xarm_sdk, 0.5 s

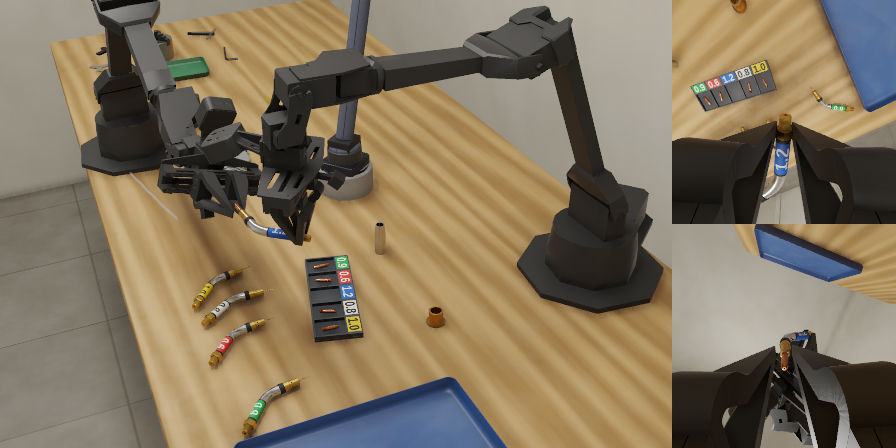R 409 72 197, 52 85 -1, -81 49 -33, 15. L 428 183 200, -1 -6 -100, 96 27 -3, 13. Camera 1176 711 789, -72 -45 -53, -51 86 -5
right.set_servo_cartesian([409.3, 71.6, 197.2, -92.4, 70.7, -33.7])
right.set_gripper_position(192)
left.set_servo_cartesian([428.1, 183.1, 199.6, -178.4, 3.1, 105.9])
left.set_gripper_position(168)

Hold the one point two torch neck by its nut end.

right.set_servo_cartesian([408.8, 71.9, 196.7, -91.0, 12.1, -31.5])
right.set_gripper_position(193)
left.set_servo_cartesian([428.2, 183.3, 199.6, -178.4, 3.0, 105.9])
left.set_gripper_position(39)
